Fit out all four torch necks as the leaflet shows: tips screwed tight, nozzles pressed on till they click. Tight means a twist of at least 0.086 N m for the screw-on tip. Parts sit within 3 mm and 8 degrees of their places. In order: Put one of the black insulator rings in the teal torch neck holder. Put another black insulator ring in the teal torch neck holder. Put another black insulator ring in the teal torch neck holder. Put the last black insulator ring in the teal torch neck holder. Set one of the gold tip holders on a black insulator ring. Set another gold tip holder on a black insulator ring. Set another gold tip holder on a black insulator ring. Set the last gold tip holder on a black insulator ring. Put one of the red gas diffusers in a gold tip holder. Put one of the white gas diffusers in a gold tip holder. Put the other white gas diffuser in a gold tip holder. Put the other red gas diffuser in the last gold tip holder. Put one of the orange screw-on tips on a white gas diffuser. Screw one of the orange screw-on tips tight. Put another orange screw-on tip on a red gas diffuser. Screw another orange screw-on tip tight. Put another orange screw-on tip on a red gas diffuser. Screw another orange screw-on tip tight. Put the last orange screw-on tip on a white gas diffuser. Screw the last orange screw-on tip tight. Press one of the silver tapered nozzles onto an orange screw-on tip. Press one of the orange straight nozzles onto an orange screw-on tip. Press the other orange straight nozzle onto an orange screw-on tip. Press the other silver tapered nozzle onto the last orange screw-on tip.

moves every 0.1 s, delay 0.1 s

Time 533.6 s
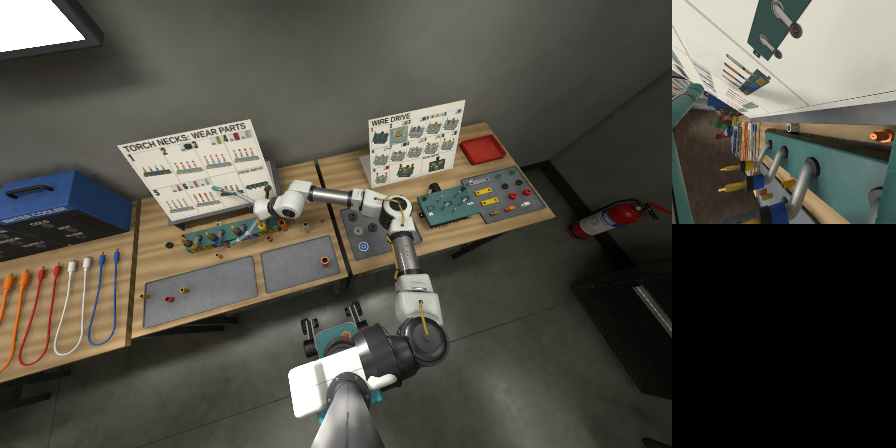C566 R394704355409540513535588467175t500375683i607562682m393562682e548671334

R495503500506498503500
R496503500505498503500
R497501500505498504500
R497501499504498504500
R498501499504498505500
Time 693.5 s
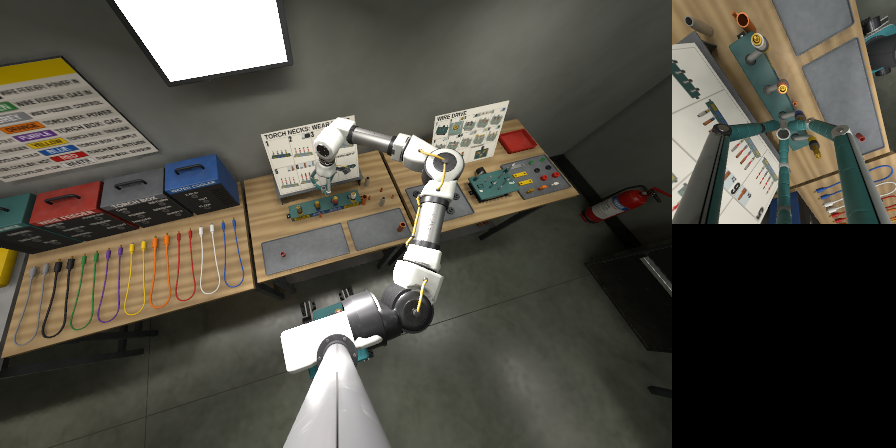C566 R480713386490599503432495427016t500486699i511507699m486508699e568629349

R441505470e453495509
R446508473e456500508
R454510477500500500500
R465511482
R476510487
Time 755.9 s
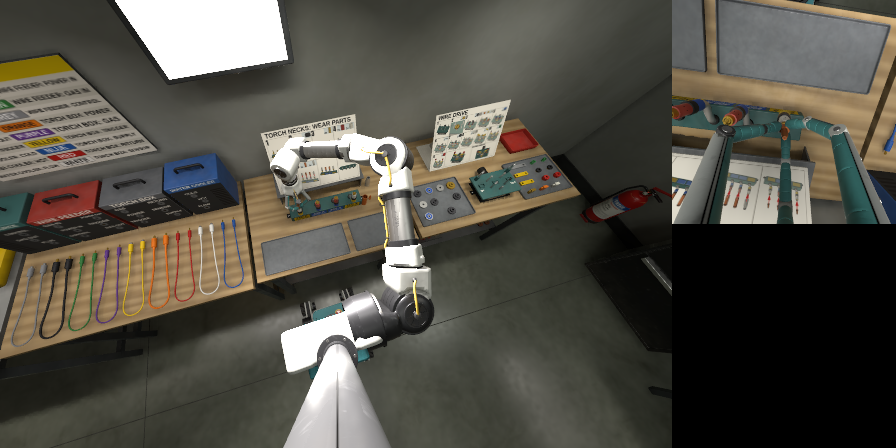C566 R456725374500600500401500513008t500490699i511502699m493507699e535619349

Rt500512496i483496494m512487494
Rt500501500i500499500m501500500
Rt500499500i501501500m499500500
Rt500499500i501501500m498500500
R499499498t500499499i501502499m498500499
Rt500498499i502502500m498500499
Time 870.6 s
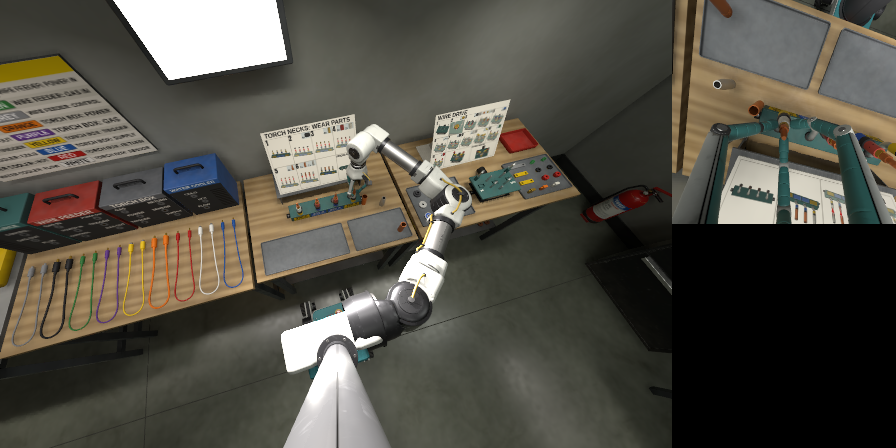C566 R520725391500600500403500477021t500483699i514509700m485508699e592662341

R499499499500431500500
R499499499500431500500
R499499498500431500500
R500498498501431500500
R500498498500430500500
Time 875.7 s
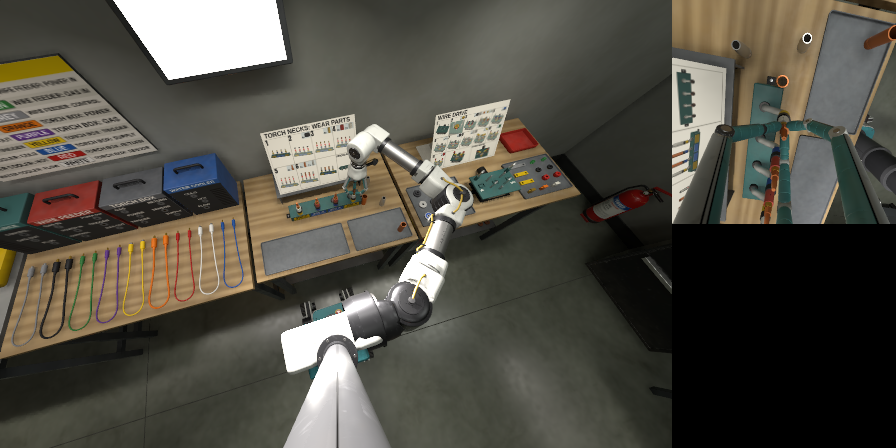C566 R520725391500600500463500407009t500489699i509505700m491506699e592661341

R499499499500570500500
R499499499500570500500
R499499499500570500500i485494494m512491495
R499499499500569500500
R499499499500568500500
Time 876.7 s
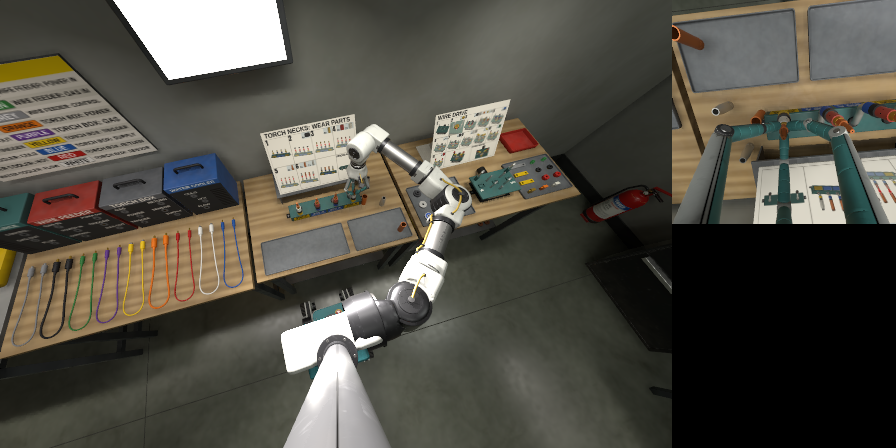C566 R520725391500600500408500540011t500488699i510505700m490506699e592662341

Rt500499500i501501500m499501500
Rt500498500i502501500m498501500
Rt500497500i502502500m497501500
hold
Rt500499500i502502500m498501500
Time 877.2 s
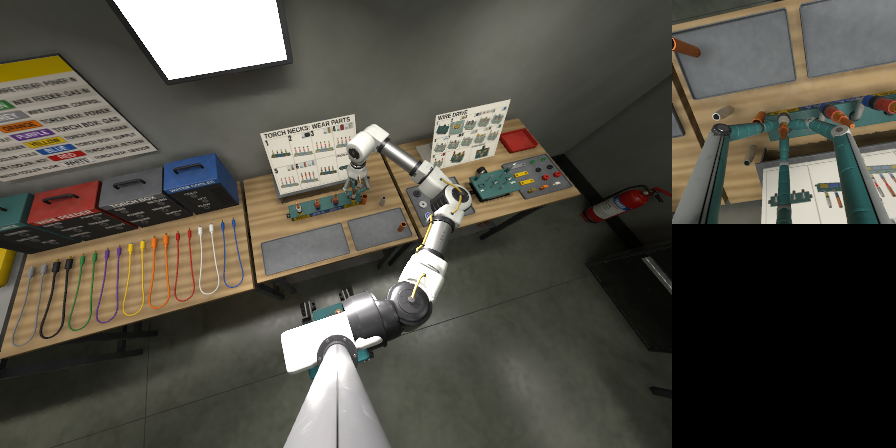C566 R520725391500600500410500543018t500484699i513508700m487508699e592662341

R500498498500491500500
R500498498500476500500t500499500
R500498498500459500500
R499499499501445500500
R499499499501436500500i500500499
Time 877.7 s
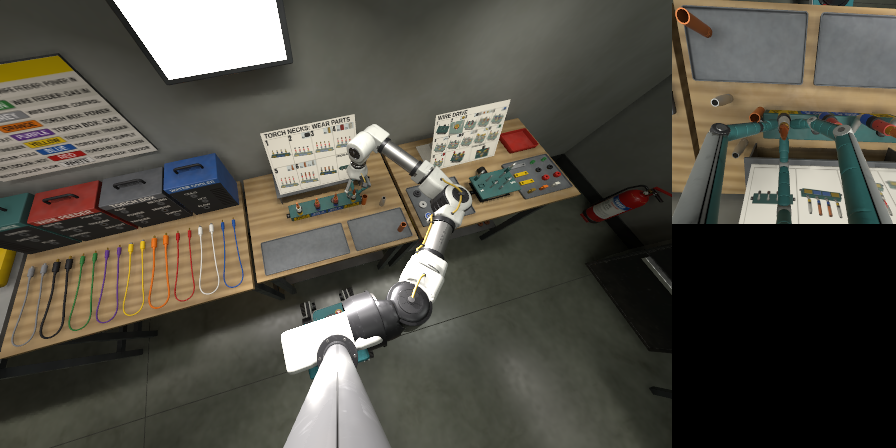C566 R520725391500600500400500496021t500483699i514509700m486508699e592662341

R499499499500432500500
R499498498500430500500
R499498498500430500500
R499499499501430500500e502496499
R500499499501430500500
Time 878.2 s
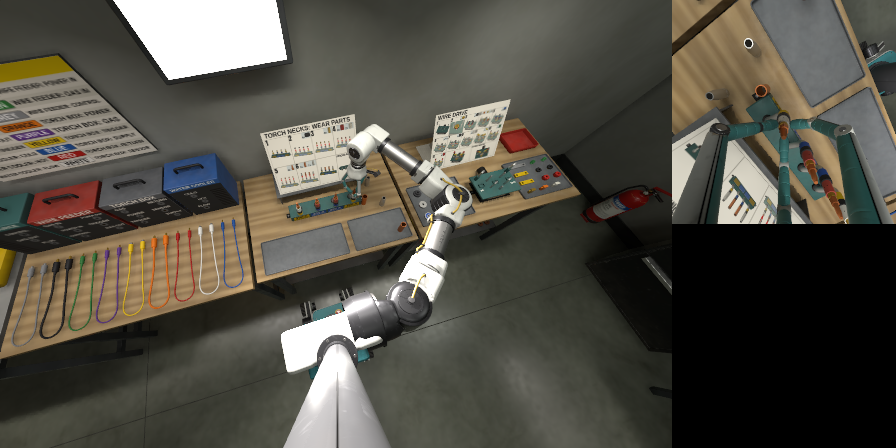C566 R520725391500600500441500419021t500483699i514509699m486508699e592662341

R500499499500430500500
R500499498500430500500
R499499498500430500500
R499499498501430500500
R499498499501430500500
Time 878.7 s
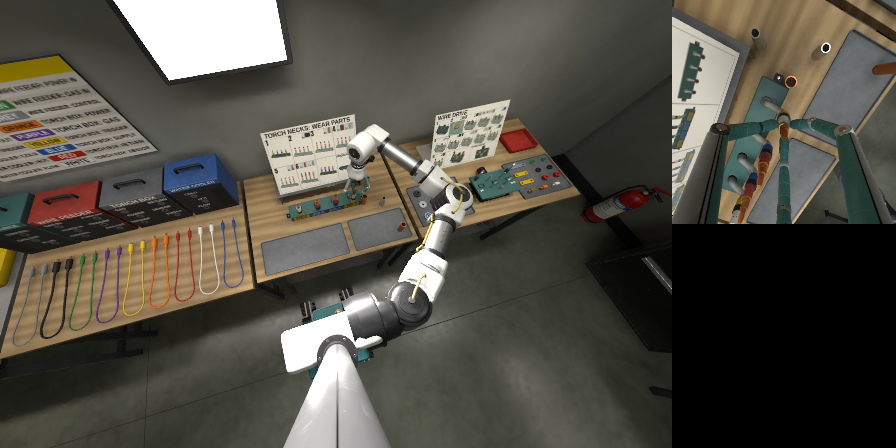C566 R520725391500600500537500407021t500483699i514509699m486508699e592661341

R499498499500430500500
R499498499500430500500
R499499498500430500500e501496500
R500499498501431500500
R500498499501431500500
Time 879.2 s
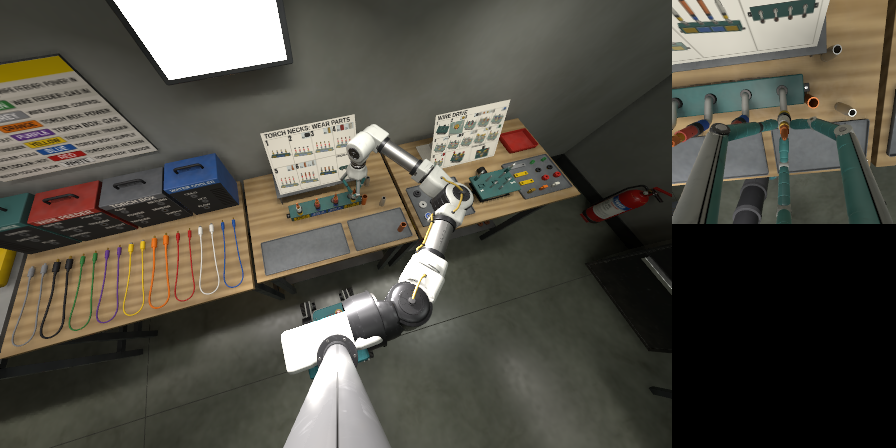C566 R520725391500600500598500483021t500483699i514509699m486508699e592659341

R499499499500430500500
R499499499500430500500
R499499498500430500500
R499498498500430500500
R499498498500430500500
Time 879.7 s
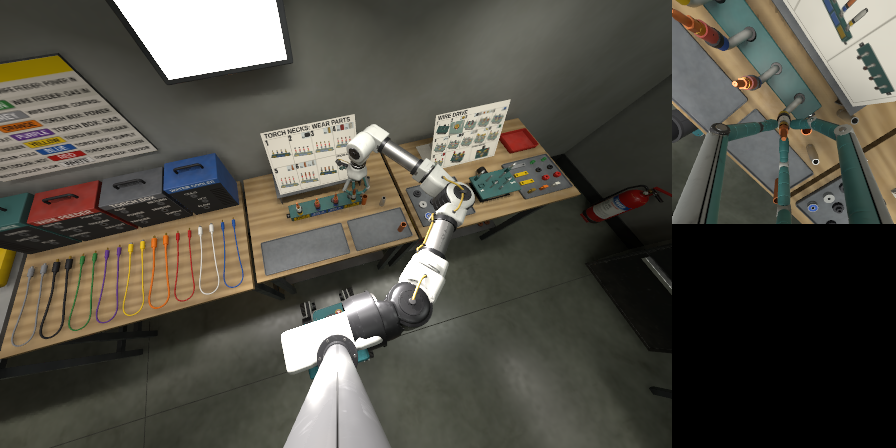C566 R520725391500600500559500581021t500483699i514509699m486508699e593659341

R499498499500430500500
R499499499500434500500
R500499499500440500500e502496499
R500499499500454500500t500504500i497498500m504497500
R500498499500471500500
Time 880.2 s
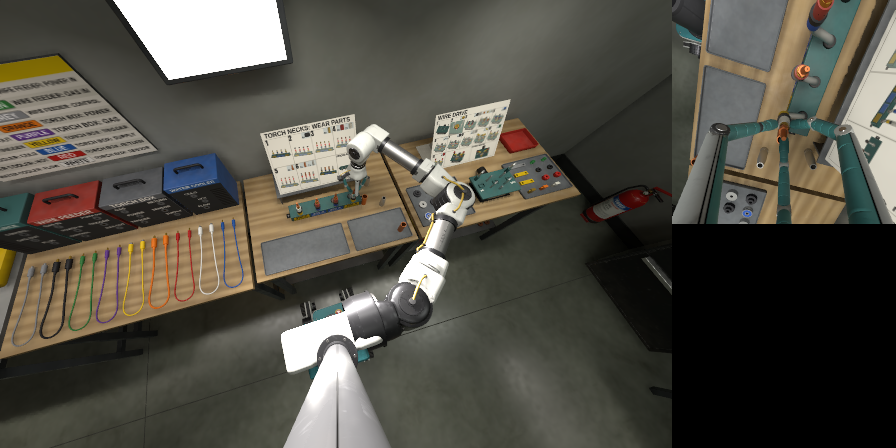C566 R520725391500600500483500599019t500484699i514508699m487508699e593658341

R499499498500486500500t500504500i497498500m504498500
Rt500504500i497498500m504498500
Rt500504500i497498500m505498500
Rt500499500i496498500m500500499
Rt500503498i496497498m506497497
Rt500508497i491494496m511494495
R499499499500502500500i492495496
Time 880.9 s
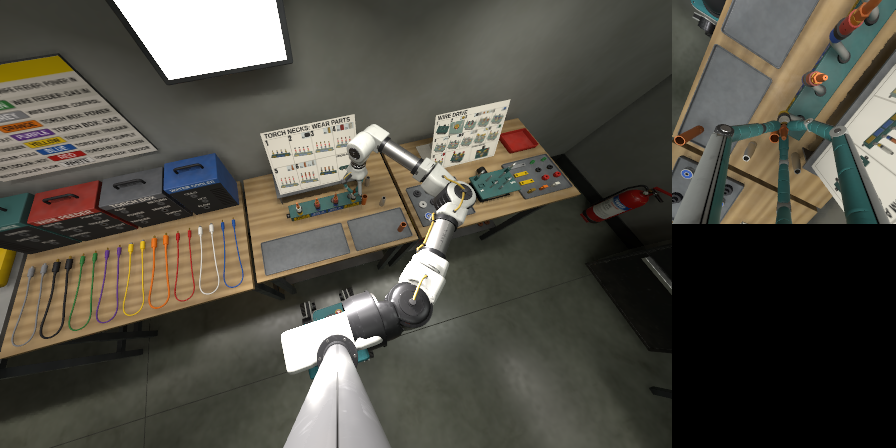C566 R520725391500600500471500596010t500488699i509506699m490505699e593658341

R499498499500515500500m511494496
R499498499500532500500
R499498499500549500500
R499498498500561500500
R499498498500567499500
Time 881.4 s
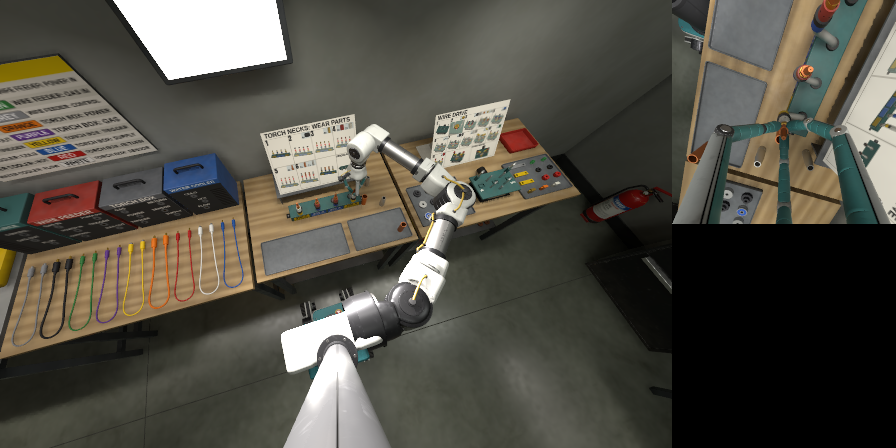C566 R520725391500600500508500600009t500489699i510505699m491506699e593659341

R499499498500569499500i490496497m510493496
R499498499500569500500t500508497i488495495m511491495
R499498499501570500500t500509497i487494495m512490495
R499498499501570500500t500510497i486494495
R499499499500570500500i487494495m513490494e500499500
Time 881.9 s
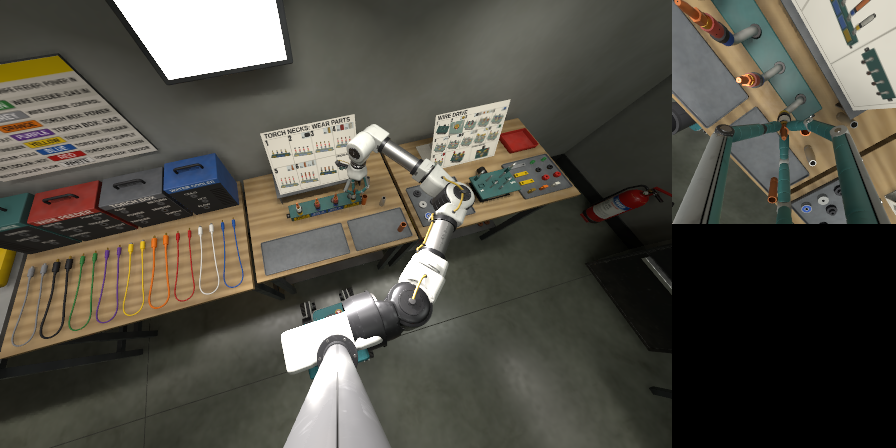C566 R520725391500600500593500538009t500489699i509505699m491505699e592660341

R499499499500570500500
R499498499500570500500m514490494
R499498499500570500500
R499498499500570500500
R499499499500570500500
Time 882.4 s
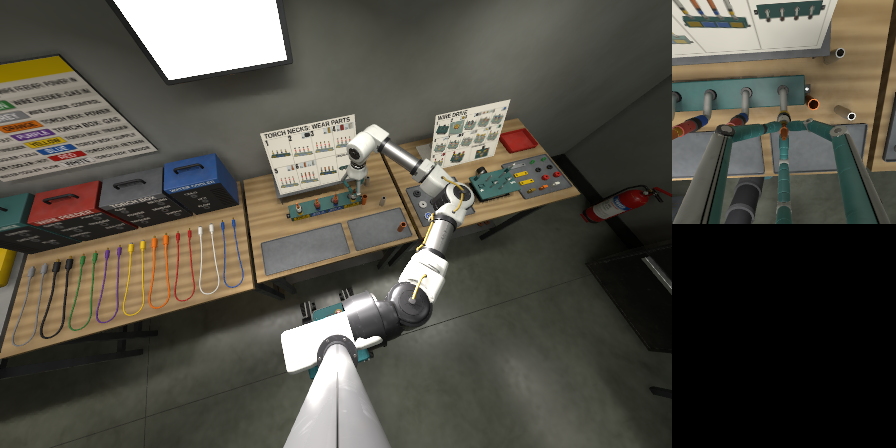C566 R520725391500600500581500442009t500490699i509506699m491505699e592660341

R499499499500570499500
R499498499500570499500
R499498499500570499500
R499498499500570500500
R499499498500570500500e502500499
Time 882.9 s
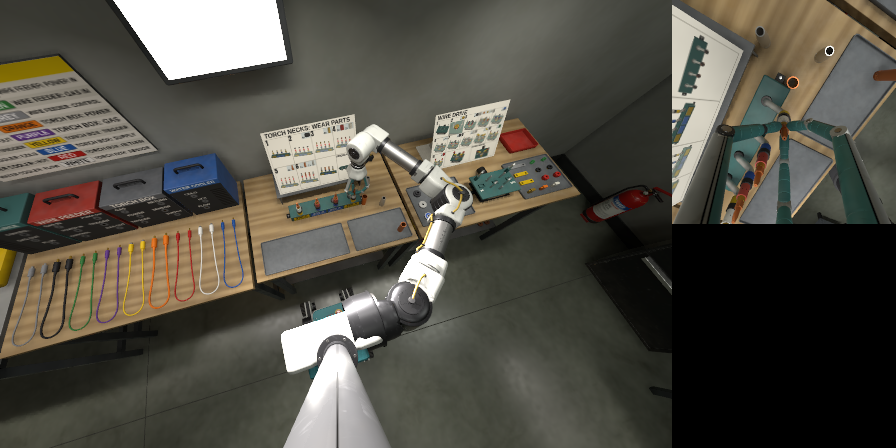C566 R520725391500600500494500400009t500490699i510506699m491506699e592662341

R500499498500570500500
R500498498500570500500
R499498499500570500500
R499499499500570500500i486494494m512489494
R499499498500570500500
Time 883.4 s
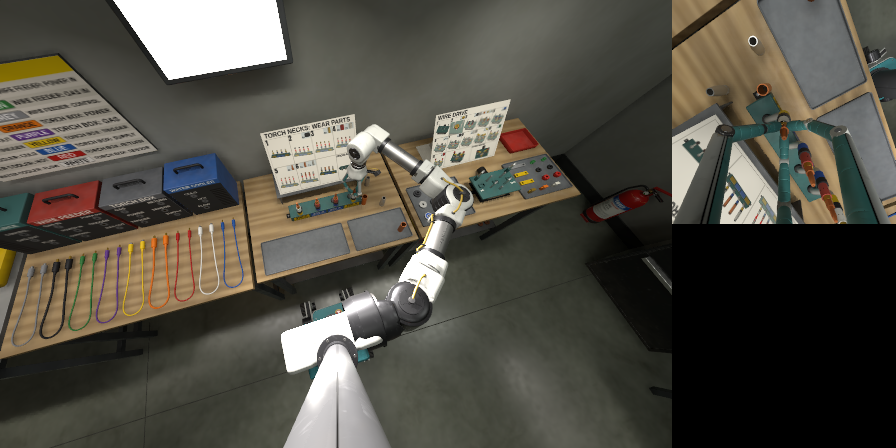C566 R520725391500600500417500444009t500489699i510506699m491505699e592662341

R499499498500569500500
R499498499500563500500
R499498499500554500500t500507497i490496496m510493496
R499498499500537500500t500502499i497499499m503498499
R499499499500521500500t500499500i501500500m499500500
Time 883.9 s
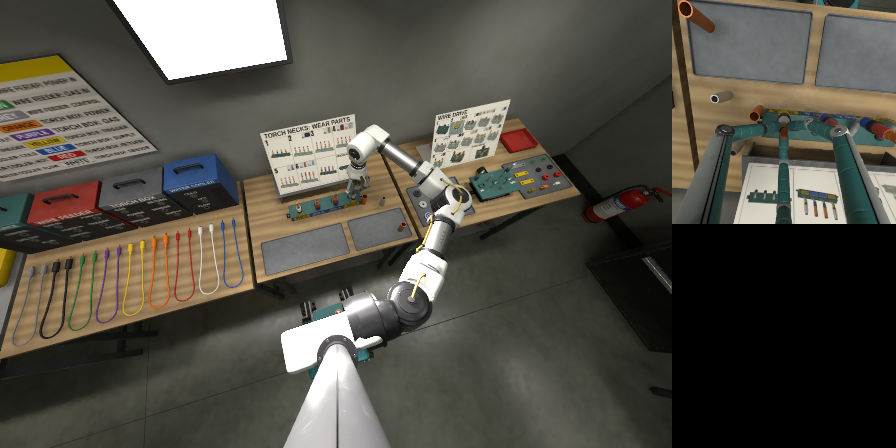C566 R520725391500600500405500531009t500489699i510506699m491505699e592663341

Rt500499500i501501500m499500500
R499499498500503500500t500499500i501501500m498501500
Rt500498500i501502500m498501500
Rt500497500i502502500m497501500
Rt500498500i501501500m497501500
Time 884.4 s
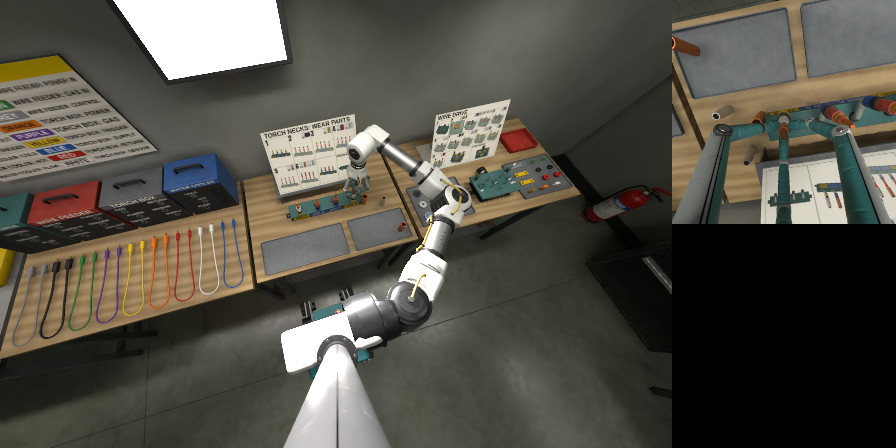C566 R520725391500600500409500542015t500486699i512507699m488507700e592663341

Rt500499500i501500500m498502500
R500498499500492500500t500499500i501500500
R500498499500478500500
R500498499500461500500e501495500
R499499499500448500500i501501501
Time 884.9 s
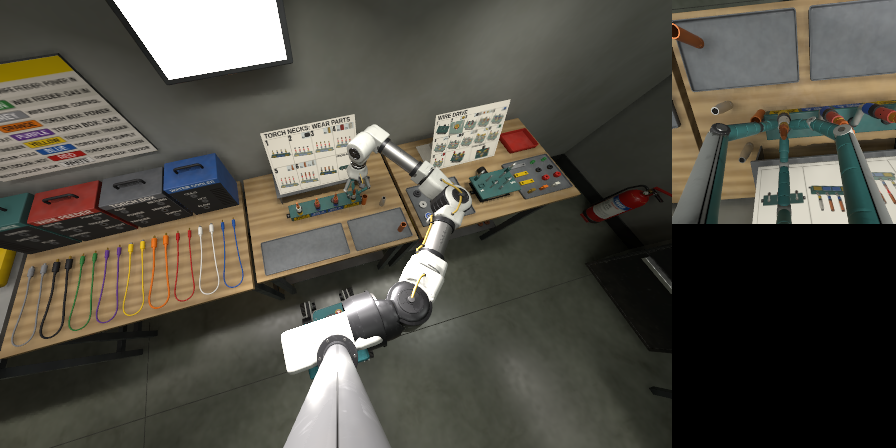C566 R520725391500600500403500523020t500483699i514508699m486508700e592663341

R499499499500440500500
R499498499500436500500i501500500
R499499498501434500500
R499499498501434500500
R500499498501434500500
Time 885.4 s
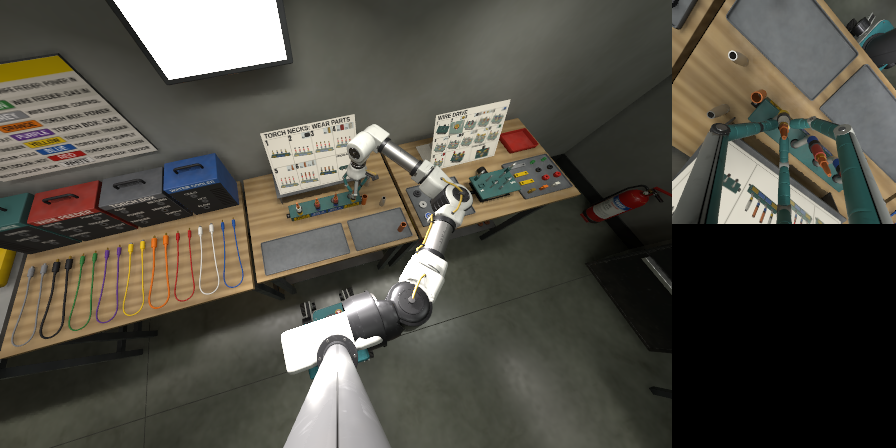C566 R520725391499600500422499438021t500483699i515508699m486509700e592662341

R500498499500434499500
R499498499500434499500
R499498499500434500500
R499499498500434500500
R500499498500434500500e502497499
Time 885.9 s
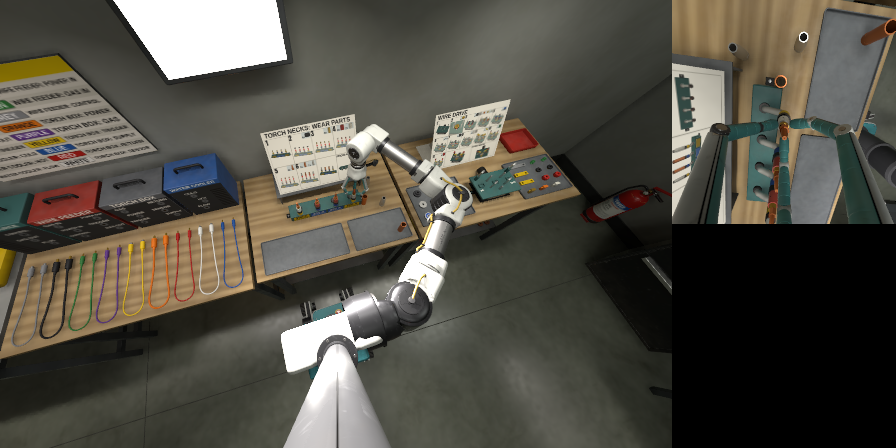C566 R520725391500600499515499401021t500483699i515508699m486509700e592661341

R499499498500434500500
R499498499500435500500
R499498499500438500500
R499498499500444501500
R499499499500456501500t500504500i496498500m505497500
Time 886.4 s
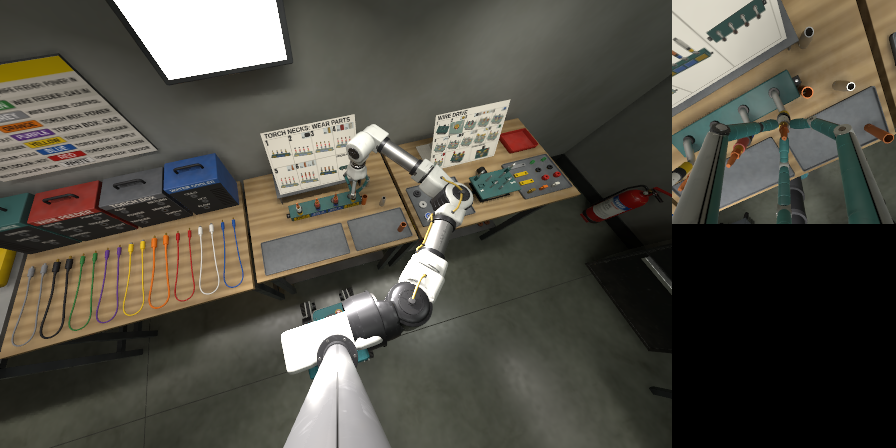C566 R520725391500600499587500450020t500483699i515508699m486508700e592660341

R499499498500473500500
R500499498501487500500t500504500i496498500m505497500
R499498498501495500500t500504500i496498500m501499499
Rt500504500i496498500
R499499499t500501500i497499499m504498499
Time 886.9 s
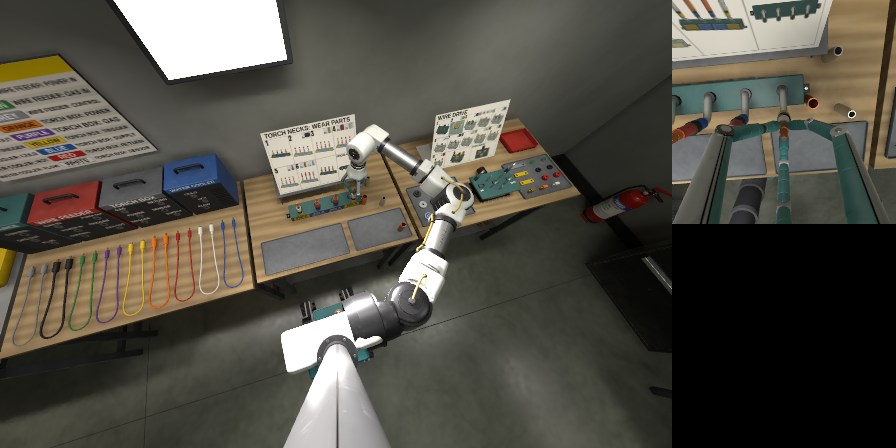C566 R520725391500600500594500466011t500488700i510506700m489506700e592660341

Rt500505498i493496497m510494497
Rt500507497i490494496m512493496
R499499499500503500500
R499498499500514500500i491494496m511494496
R499498499500529500500t500506498
R499498499500544500500
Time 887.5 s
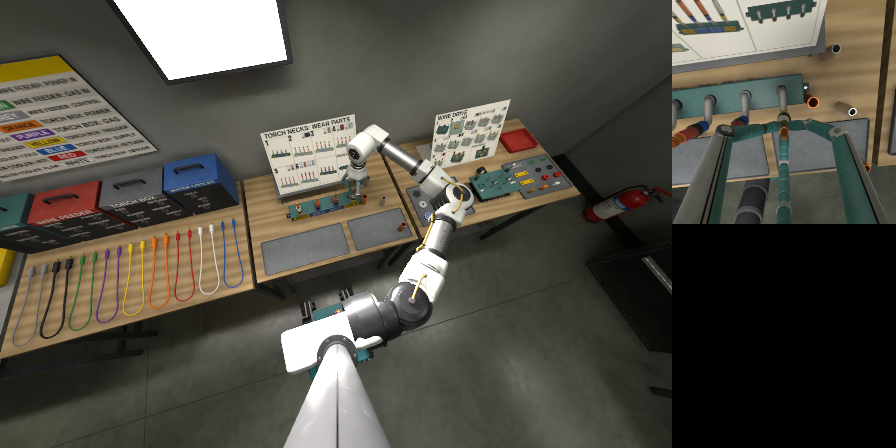C566 R520725391500600500586500448009t500489699i510505699m491506700e592660341

R499499499500554500500e502498499
R500499499500559500500i490496496m510493496
R500498499500560500500
R500498499500556500500
R500499499500549500500
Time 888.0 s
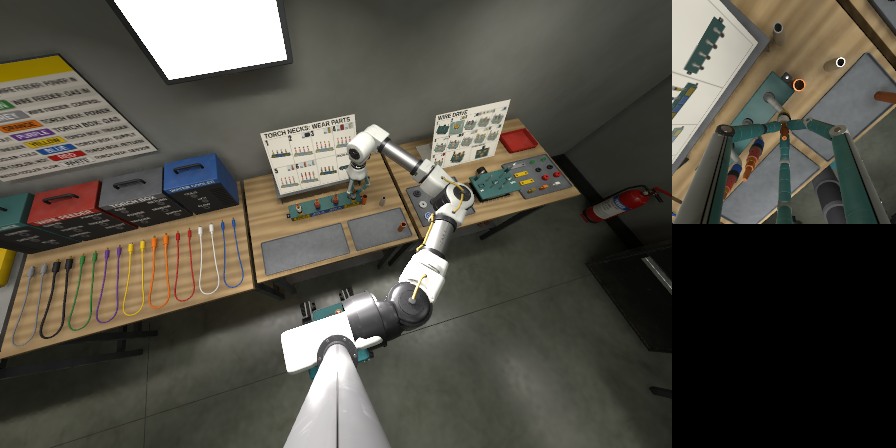C566 R520725391500600500521500402009t500489699i511505699m492507700e593660341

R500499499500534500500i489497496m509492496
R500498499500520499500
Ri488498496m508490496
Ri487498496
Rt500507497i486498495m510489495
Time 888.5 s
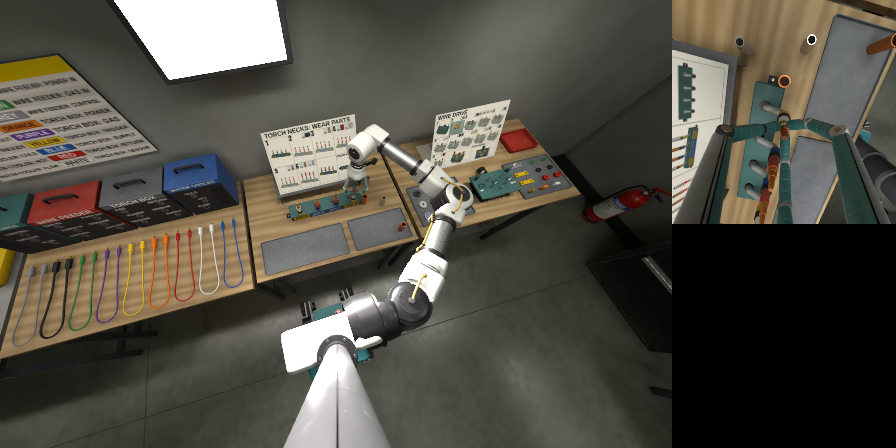C566 R520725391500600500497500400009t500489699i511505699m492507700e592661341

Rt500509496i484497494m511488494
Rm512487494
Rt500509497i484496494
R499498498500504500500t500515495i477492490m520483490
R499498498500510500500t500520492i470488486m526480486
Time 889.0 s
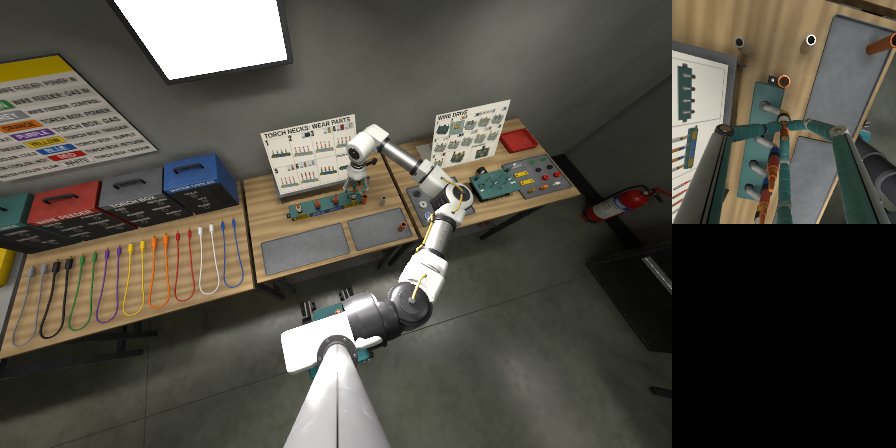C566 R520725391500600500496500400008t500490698i510505699m491506699e592661341

R499498498500518500500t500521492m527479485
R500498498500524500500
R500498498501528500500i469488485m526479485
R500498498501530500500i469489485
R500498498500530500500
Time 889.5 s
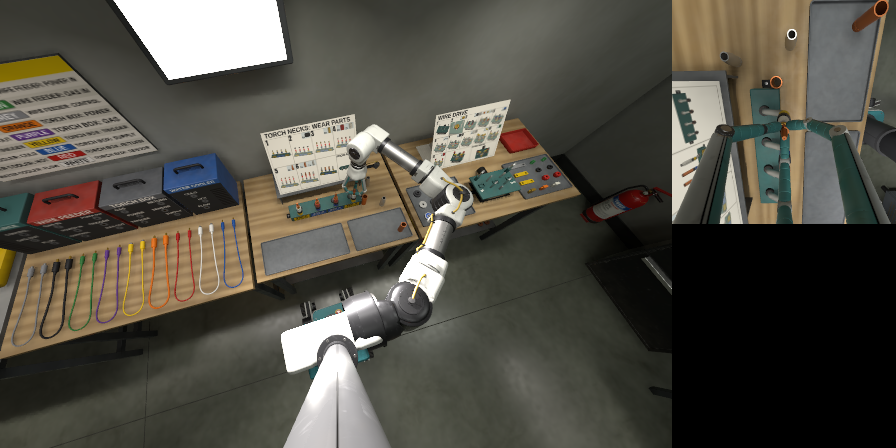C566 R520725391500600500464500407008t500490698i510504699m492506699e593661341

R499498499500530500500
R499498499500530500500
R499498498500531500500i468491485m524477485
R500498498500529500500
R500498498500526500500i466494485m521474486
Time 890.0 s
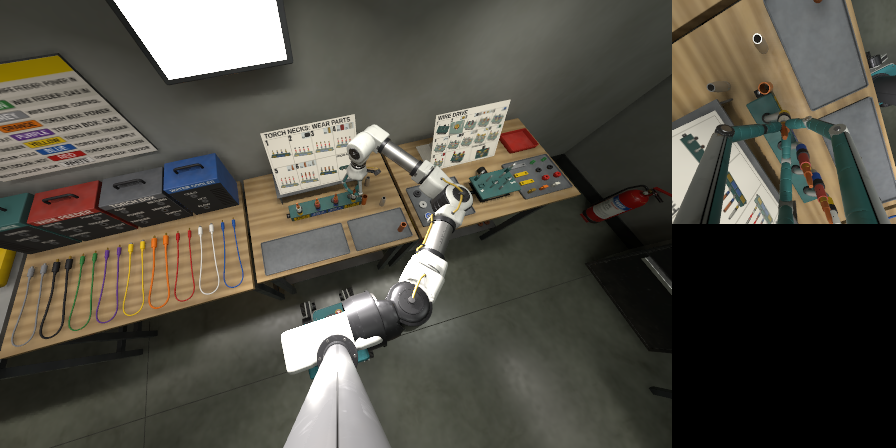C566 R520725391500600500428500431008t500490698i511502699m494507699e593662340

R500498498500521500500
R500498498500514499500i465495485m520473486
R500498498500508499500
hold
Ri464496485m520472486
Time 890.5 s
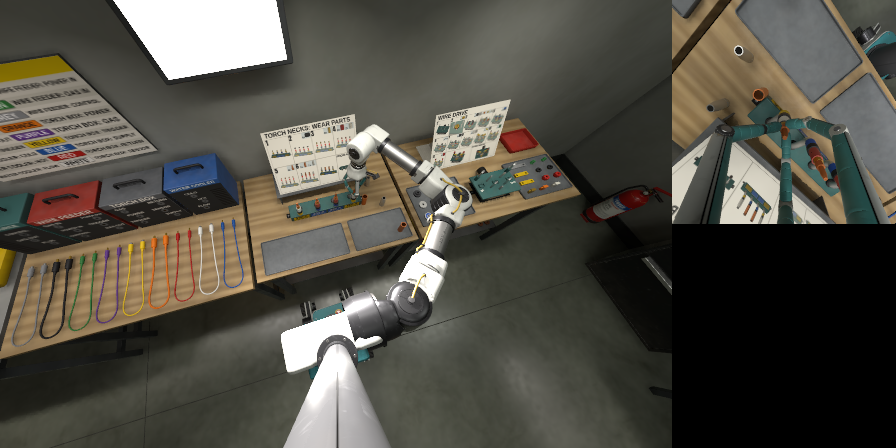C566 R520725391500600500416500446008t500490698i511502699m494508699e592662341

hold
Ri464497485m519471486
hold
Rt501516494i476492490m519483490
Rt500505498i490499497m505492497
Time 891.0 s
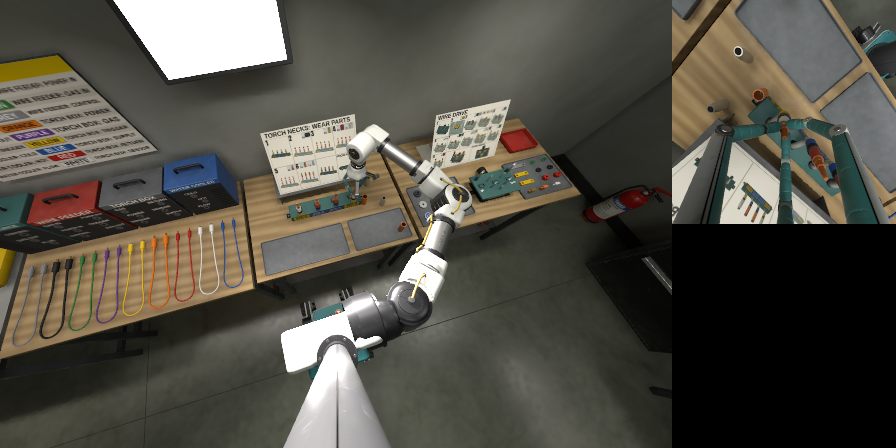C566 R520725391500600500416500446008t500490698i511503699m494508699e592662341

Rt500499500i501500500m499500500
Rt500499500i501501500m499500500
Rt500499500i501501500m499500500
Rt500498500i501501500m499500500
Rt500494500i504503500m494502500
Rt500493500i504504500m491502499
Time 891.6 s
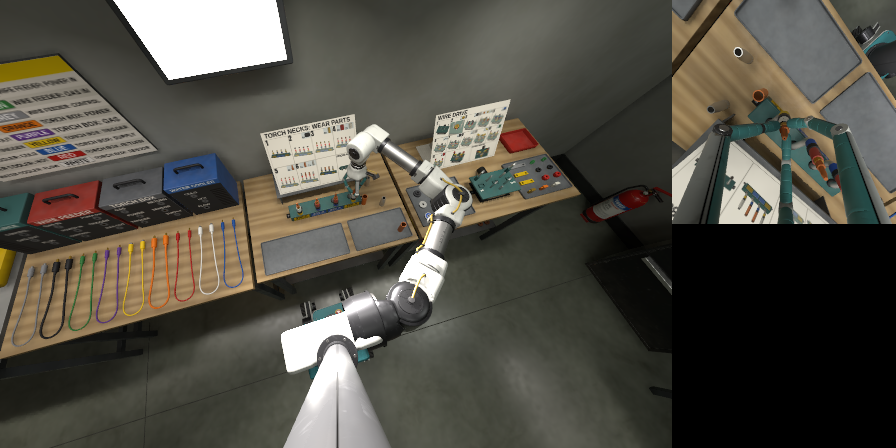C566 R520725391500600500415500447020t500483699i515505699m488510699e592662341

Rt500496501i502504500m493500500
Ri501503500m497499500
Ri500502500
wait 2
R499491498t500494500i505503500m495503500
R499482498t500492500i507504500m493504500
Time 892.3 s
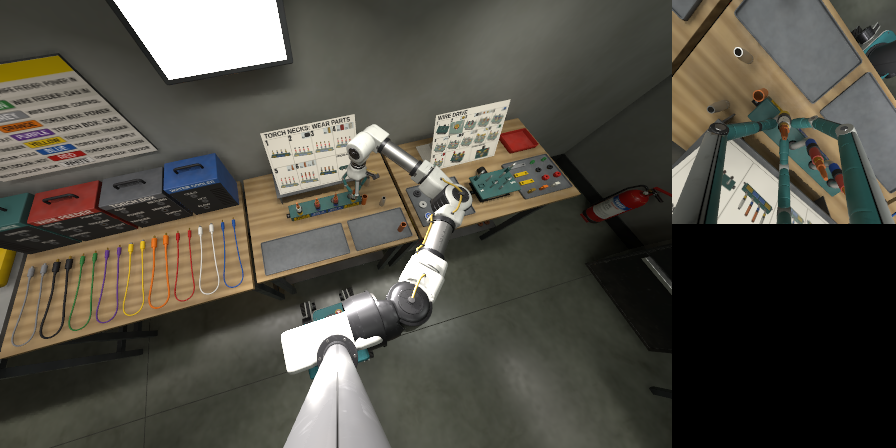C566 R520725391500600500416500447029t500479700i518510699m482511699e592662341

R502469499
R507462500500499500500
R520468502500498500500
R533483504500496500500
R545505505500495500500
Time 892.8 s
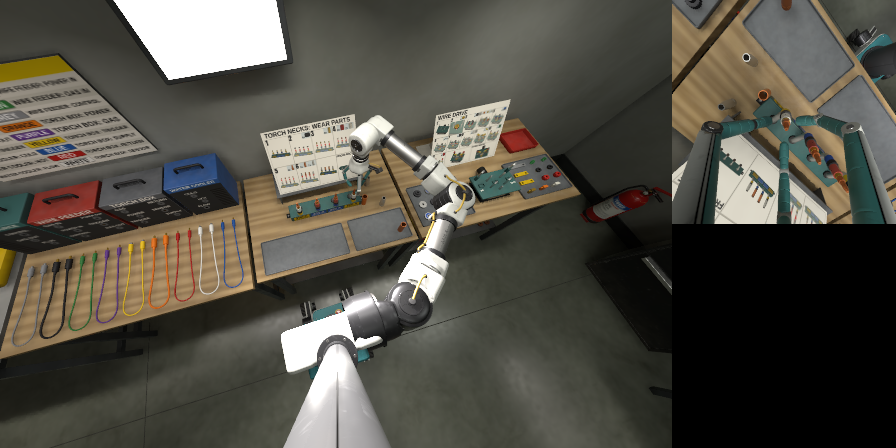C566 R525713392500600500417500445042t500473700i524513699m476514699e595658340

R552523507500494500500e531503477
R553536507500494500500
R552543507500493500500
R549546506500493500500
R545547505500494500500
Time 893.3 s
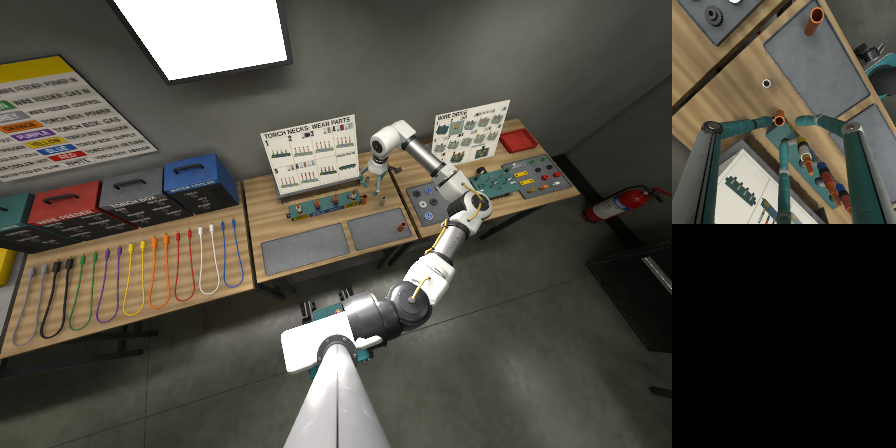C566 R546728396500600500422499437042t500473700i524513699m476514699e606661330

R538543504501495500500
R530537503
R521527502501498499500
R513519501
R506510500500499499500
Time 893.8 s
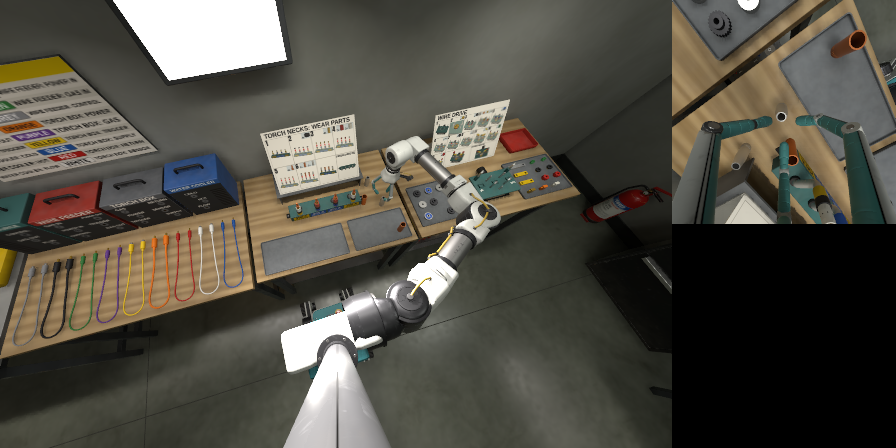C566 R558742397500600500425500434042t500473700i524513699m476514699e611664325

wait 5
R499498499
hold
hold
R499498499
hold
hold
R499505498
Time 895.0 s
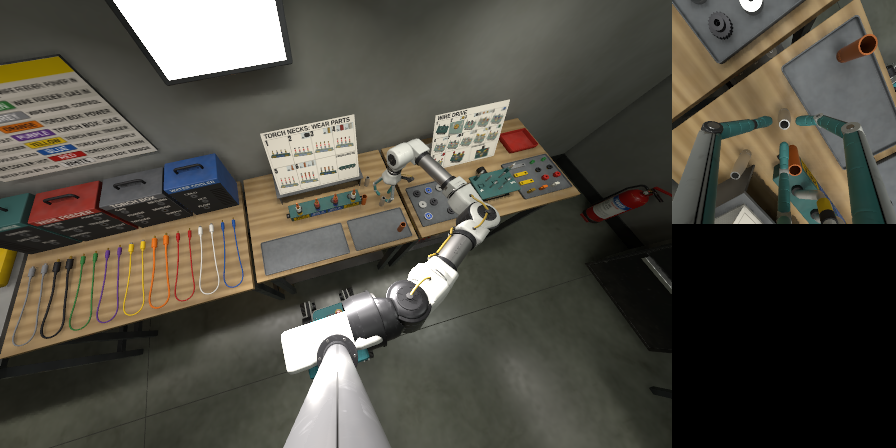C566 R559744398500600500426500433042t500473700i524513699m476514699e611664325

R499512498
R499519498
R499522498
R499519498
R499514498t500503500i498499500m502499500
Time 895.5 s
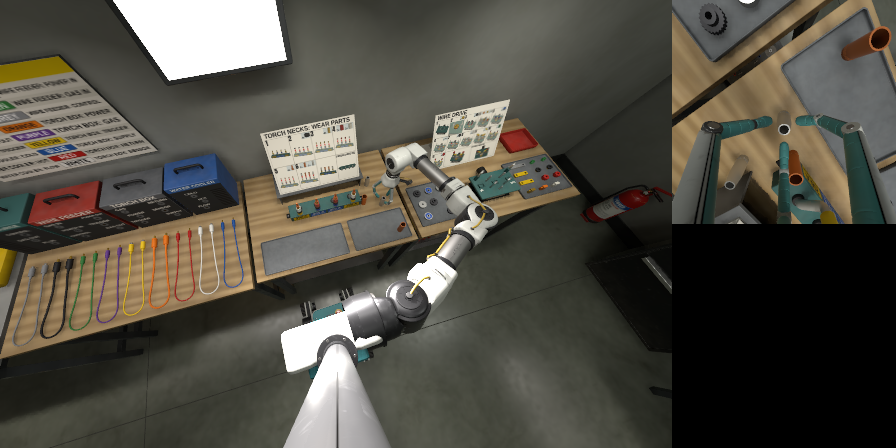C566 R559751397500600500426500433042t500473700i524513699m476514699e610667325

R499508499t500505500i496498500m504497500
R499504499t500505500i496498500
Rt500505500i496498500m504498500
Rt500505500i496498500m504498500
Rt500505500i496498500m504498500
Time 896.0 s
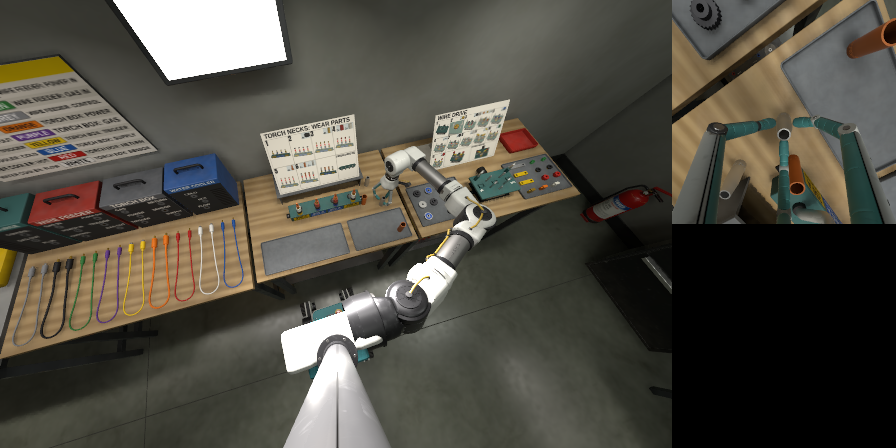C566 R559754397500600500426500433026t500482700i517510699m482510699e610668325

Rt500505500i496498500m504498500
Rt500501500i496498500m504498500
Ri501500500m500499500
R499494499t500505498i495497498m505497498
R499487499t500510496i490494496m510495496
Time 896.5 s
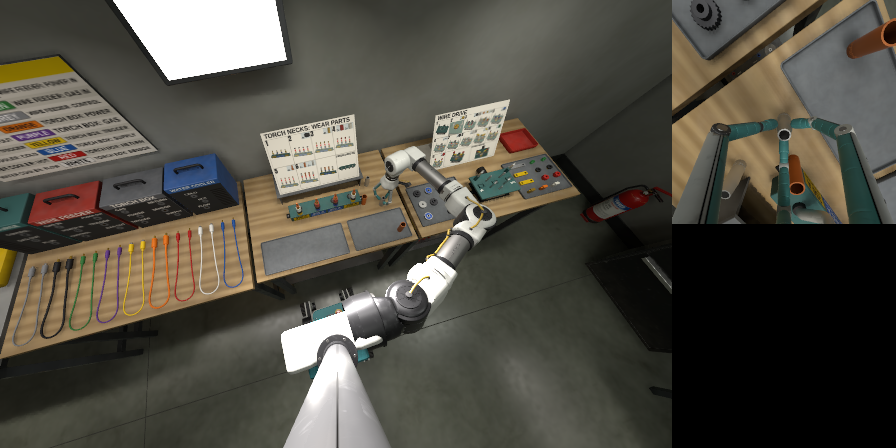C566 R559754397500600500426500433022t500483700i516509699m485509699e610668325

R496474498t500511497i488493496m511494496
R491461497t500507498i490494497m509495497
R483449496m509494497
R475442495t500507498i488494496m510493496
R468438494t500508498i487493496m512493496e491482512
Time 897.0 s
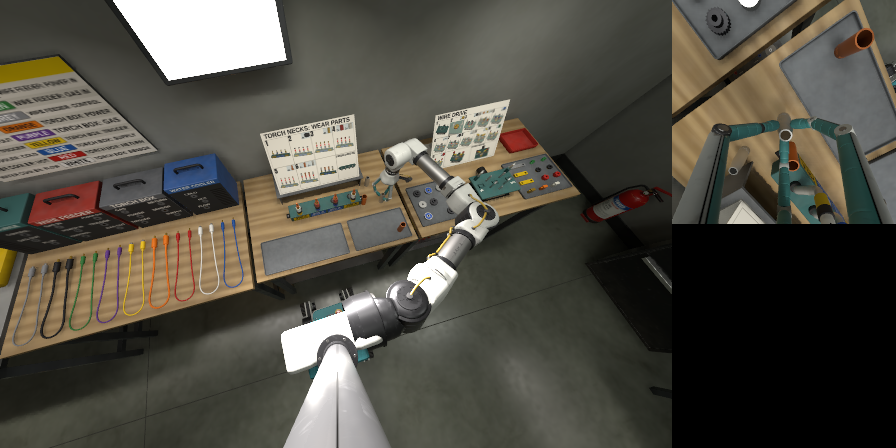C566 R554736397500600500426500433019t500486699i515509699m485508699e609664326

R464437493500500500500t500509497i486492495m513492495e487483515
R460438493e483485517
R457440492m514493495e478487520
R454445491e476485521
R451450491
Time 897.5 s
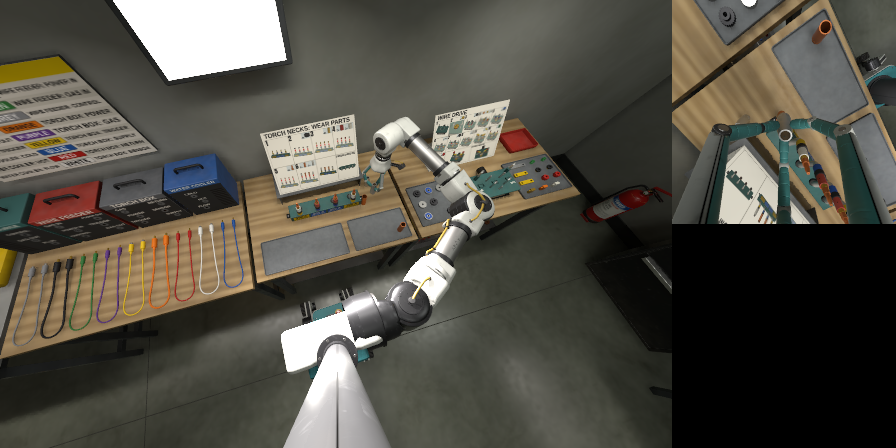C566 R539714395500600500426500433019t500486699i515508699m485509699e602657334

R452459491
R454469492
R462482493
R473495494
R484501496i485493494
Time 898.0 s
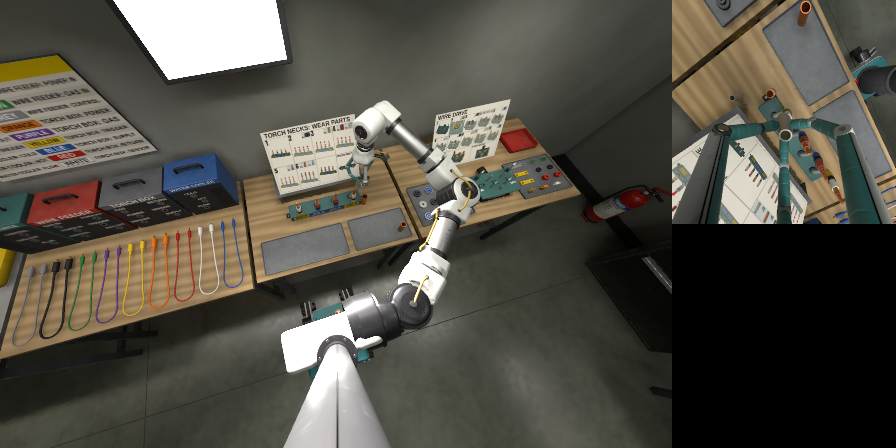C566 R521702392500600500426500433019t500486699i515508699m486509699e591652342

hold
R497500498
hold
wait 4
R500505499499500502500
R500512499498500503500
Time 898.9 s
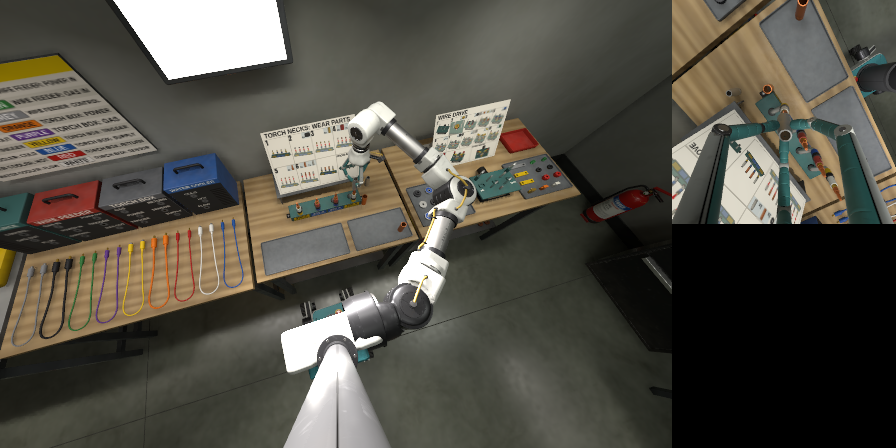C566 R520703391500600500426500433019t500486699i514509699m485509699e591653342

R500520500
R500523499
R499522499
R499520498
R499515498
